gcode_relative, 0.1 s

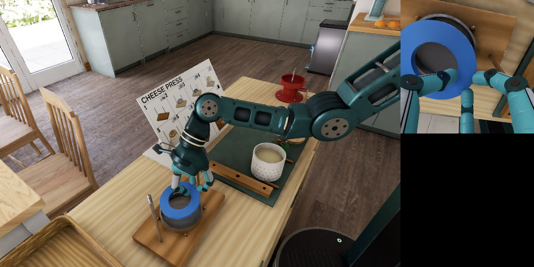R 604 23 114, -4 -3 -100, -73 -68 5, 22, tips 0 -24 152, 15 8 150, -15 9 150. Base. Camera 542 436 626, 7 -79 -61, -100 -7 -3

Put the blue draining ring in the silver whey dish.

G91 G1 X0.0 Y-0.2 Z-4.9 A0.0 B0.0 C0.0 S6.7
